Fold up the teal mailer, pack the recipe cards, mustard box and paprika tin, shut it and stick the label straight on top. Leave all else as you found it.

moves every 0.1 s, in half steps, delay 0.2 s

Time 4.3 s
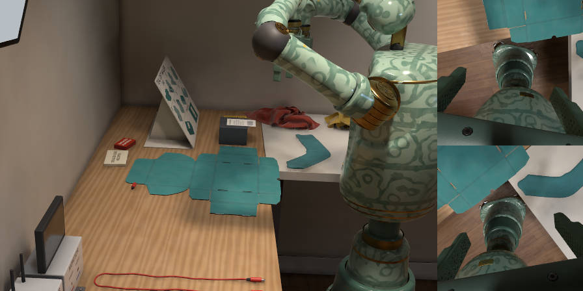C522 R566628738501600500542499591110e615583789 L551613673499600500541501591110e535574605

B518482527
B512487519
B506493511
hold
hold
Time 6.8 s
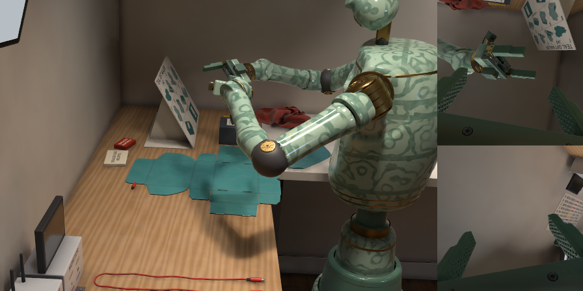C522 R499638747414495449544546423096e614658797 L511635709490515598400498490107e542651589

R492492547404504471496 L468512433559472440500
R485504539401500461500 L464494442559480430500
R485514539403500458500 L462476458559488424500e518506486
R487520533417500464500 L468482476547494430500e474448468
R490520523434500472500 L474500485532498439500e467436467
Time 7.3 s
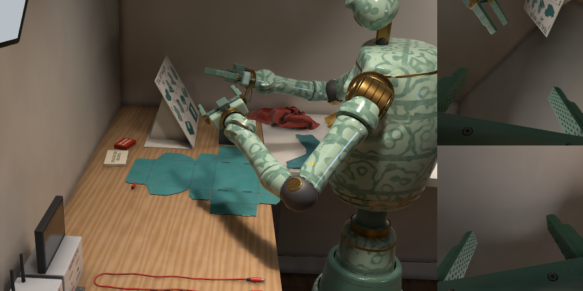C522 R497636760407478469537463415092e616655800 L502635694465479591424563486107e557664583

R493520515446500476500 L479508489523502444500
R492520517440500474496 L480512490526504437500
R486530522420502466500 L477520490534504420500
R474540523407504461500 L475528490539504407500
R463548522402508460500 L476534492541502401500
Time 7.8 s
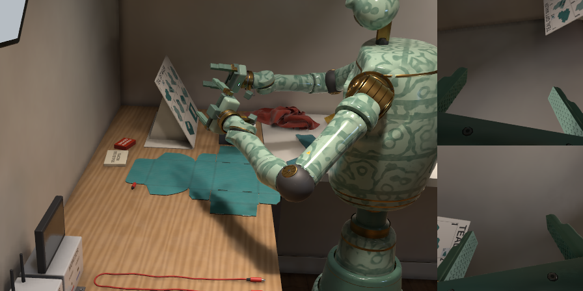C522 R494642766403489480519412456088e615651802 L495636691452479585474596509107e552654578

R455552519401512459496 L480538497543502399500
R456552511401514459500 L484544508543502399500
R461548505404516461500 L485546526543502402497
R465550496402516460500 L488546549543500402500
R469548491404518461496 L494548566541502401500e464504553
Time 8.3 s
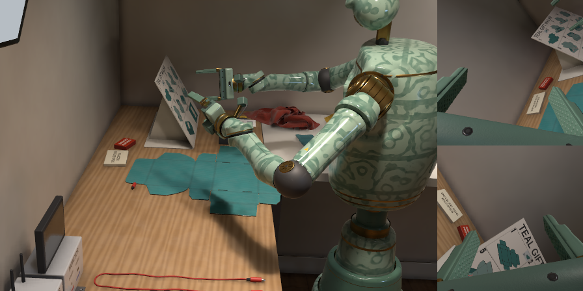C522 R484654771401512489485411543084e606650799 L489646691443496582558569543107e549652581

R473546486405522460500 L503548575540502399500e462500556
R485556491417528454500 L513544578537500400500
R501578506437538441500 L525540582534500397500
R520594513453540431496 L534536584532502396500
R539596502459538425500e461480478 L544532587528502395500
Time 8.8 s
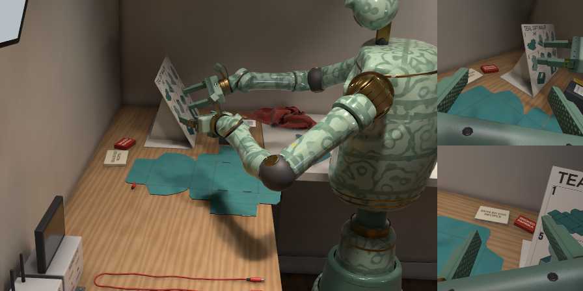C522 R477669769409540489480480596080e596648793 L489658709450516585583480552104e541654596

R555586484463532423500 L545544575513496401497
R570568468466526423500 L539572551484486417497
R579550470475520425496 L540594523458484430497e475478562
R576530490495516431500 L549598502444486439500e471464561
R559516508508510448500 L563590488439492445500e472458562
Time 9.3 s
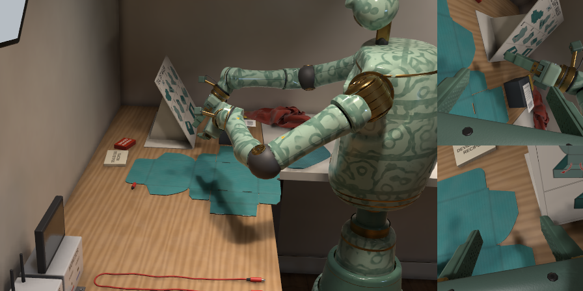C522 R490691767451586489510519598072e587644787 L499672728470545584533422554101e534653614

R531506509506504472500 L575576475435496450500
L582556465433502456500
L585536455432506460500
R500498500501500498497 L565518449433510476500
L521504443432512500500
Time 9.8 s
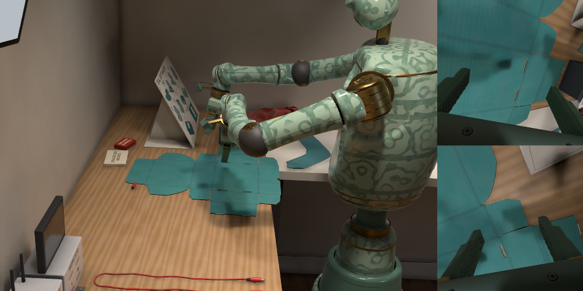C522 R499694767479597492522513597072e582640784 L517693723499591542500458591101e529642630

L489496451446512514500
L488494473471508511500
hold
L500498497499500502500
hold
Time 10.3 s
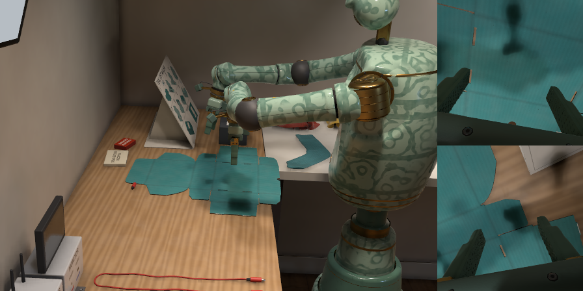C522 R499694767479598493522512597069e582639783 L521695712500600500506500600101e528632641

hold
hold
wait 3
R503500500
hold
hold
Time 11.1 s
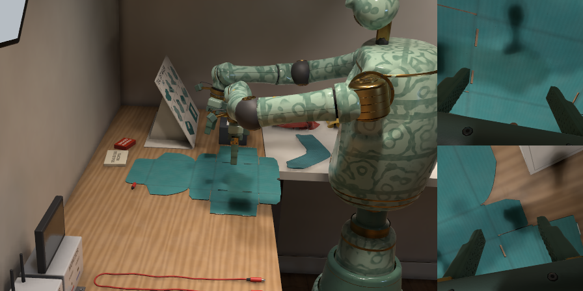C522 R499694767479598493522512597069e582640783 L521694712500600500506500600101e527632641

R501498498
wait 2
R497538498 L500538503
R491578495500498500500 L499576504
R492598494 L500594503
R495592496 L500588503
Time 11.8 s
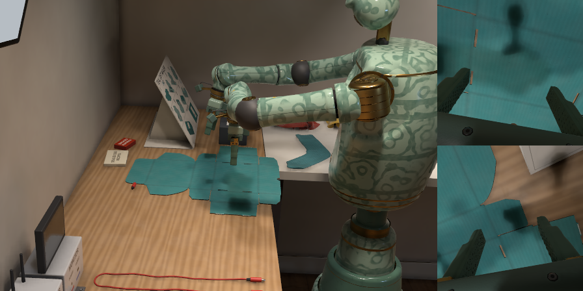C522 R499699767479598493522512597069e581643780 L521700713500600500506500600101e529637642

R500566497 L503562502500500500500
R501536498 L503534500
R501520498 L501520498
R500518500 L501516498
R500516500 L501516498
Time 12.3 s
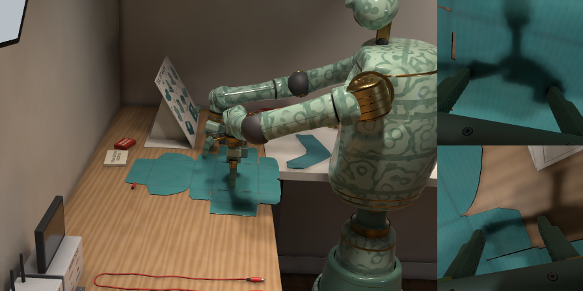C522 R498717766479598492521512597069e580648773 L520716713500600500506500600101e533645644

hold
hold
R500510487 L501518498
R500506477 L501522498
R499504469494502501500
